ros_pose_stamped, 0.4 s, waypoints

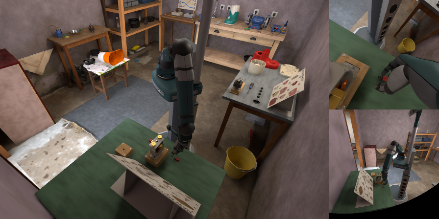R 208 447 56, 55 11 -83, -77 -31 -55, 17, tips 15 24 125, 16 69 125, 6 43 74. Base. Camera 508 912 883, -33 -67 -67, -91 42 2
pose: {position: {x: 0.2083, y: 0.4468, z: 0.0557}, orientation: {x: -0.784, y: 0.546, z: -0.203, w: 0.212}}
gripper: {position: 0.0171}
thumb: {thumb_x: 0.0154, thumb_y: 0.0241, thumb_z: 0.1247}
index: {index_x: 0.0156, index_y: 0.0692, index_z: 0.1253}
middle: {middle_x: 0.0062, middle_y: 0.0433, middle_z: 0.0740}
base: {forward: 0.0000, left: 0.0000, turn_left: 0.000}

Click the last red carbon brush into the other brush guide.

pose: {position: {x: 0.1963, y: 0.4629, z: 0.0543}, orientation: {x: -0.864, y: 0.443, z: -0.238, w: 0.031}}
gripper: {position: 0.0172}
thumb: {thumb_x: 0.0154, thumb_y: 0.0243, thumb_z: 0.1247}
index: {index_x: 0.0152, index_y: 0.0686, index_z: 0.1253}
middle: {middle_x: 0.0062, middle_y: 0.0432, middle_z: 0.0741}
